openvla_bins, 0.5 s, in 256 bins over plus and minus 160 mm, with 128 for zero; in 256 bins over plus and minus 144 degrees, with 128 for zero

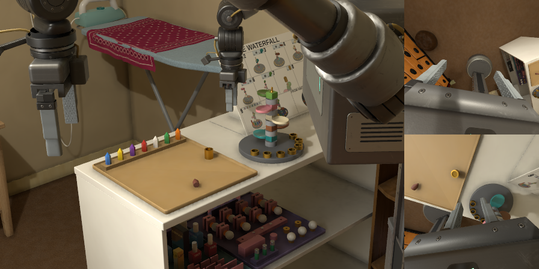R 91 -92 2023, 3 92 40, 27 -39 88, 42. L -208 -6 989, 3 91 40, 2 -40 91, 110. Camera 1688, -3 -91 -40

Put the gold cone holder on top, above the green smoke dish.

84 199 140 128 112 121 96 128 128 128 128 128 128 255
